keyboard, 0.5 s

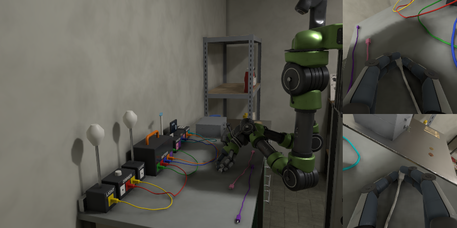R 334 510 1634, 10 46 88, 93 -36 9, 6, tips 0 -11 145, 12 8 147, -12 15 147. L 207 510 1235, -52 46 -72, -63 35 69, 6, tips 0 13 145, 12 -7 147, -12 -13 147. Base. Camera 526, -1 20 98, 100 4 0

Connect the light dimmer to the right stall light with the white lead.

R> a3 r27 s11 q7 x6 thumb 0 29 -15 index 0 -19 -11 middle 0 -25 -11 L> d5 r27 w11 e7 x6 thumb 0 -24 -13 index 0 19 -10 middle 0 25 -14
